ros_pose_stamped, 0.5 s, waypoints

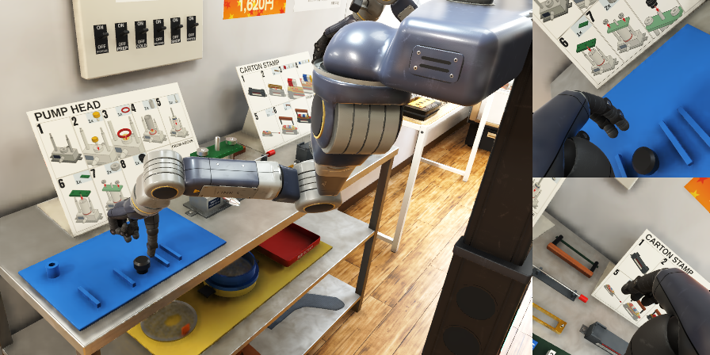R 446 -353 351, 0 0 -100, 100 0 0, 96, tips 15 -12 123, 21 106 124, 4 106 125, -13 107 122, -28 104 102. L 472 284 74, 0 0 -100, -100 9 0, 55, tips 15 -12 125, 24 -82 126, 6 -82 125, -10 -40 66, -21 -39 59. Base. Camera -182 752 643, 53 -71 -46, -78 -63 7
right_pose: {position: {x: 0.4460, y: -0.3531, z: 0.3511}, orientation: {x: -0.707, y: -0.707, z: -0.001, w: 0.002}}
right_gripper: {position: 0.0960}
right_thumb: {thumb_x: 0.0149, thumb_y: -0.0120, thumb_z: 0.1231}
right_index: {index_x: 0.0211, index_y: 0.1056, index_z: 0.1242}
right_middle: {middle_x: 0.0039, middle_y: 0.1063, middle_z: 0.1253}
right_ring: {ring_x: -0.0125, ring_y: 0.1067, ring_z: 0.1216}
right_little: {little_x: -0.0281, little_y: 0.1044, little_z: 0.1022}
left_pose: {position: {x: 0.4721, y: 0.2842, z: 0.0738}, orientation: {x: 0.674, y: -0.738, z: 0.002, w: 0.001}}
left_gripper: {position: 0.0546}
left_thumb: {thumb_x: 0.0152, thumb_y: -0.0122, thumb_z: 0.1247}
left_index: {index_x: 0.0241, index_y: -0.0816, index_z: 0.1256}
left_middle: {middle_x: 0.0061, middle_y: -0.0820, middle_z: 0.1255}
left_ring: {ring_x: -0.0102, ring_y: -0.0400, ring_z: 0.0663}
left_little: {little_x: -0.0212, little_y: -0.0388, little_z: 0.0593}
base: {forward: 0.0000, left: 0.0000, turn_left: 0.000}

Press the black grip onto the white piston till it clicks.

right_pose: {position: {x: 0.4460, y: -0.3531, z: 0.3512}, orientation: {x: -0.707, y: -0.707, z: 0.000, w: 0.002}}
left_pose: {position: {x: 0.4724, y: 0.2837, z: 0.0513}, orientation: {x: 0.674, y: -0.739, z: 0.000, w: 0.000}}
left_gripper: {position: 0.0425}
left_thumb: {thumb_x: 0.0152, thumb_y: -0.0192, thumb_z: 0.1247}
left_index: {index_x: 0.0241, index_y: -0.0766, index_z: 0.1256}
left_middle: {middle_x: 0.0061, middle_y: -0.0770, middle_z: 0.1255}
left_ring: {ring_x: -0.0102, ring_y: -0.0399, ring_z: 0.0662}
left_little: {little_x: -0.0208, little_y: -0.0389, little_z: 0.0589}
base: {forward: -0.0001, left: -0.0001, turn_left: 0.000}
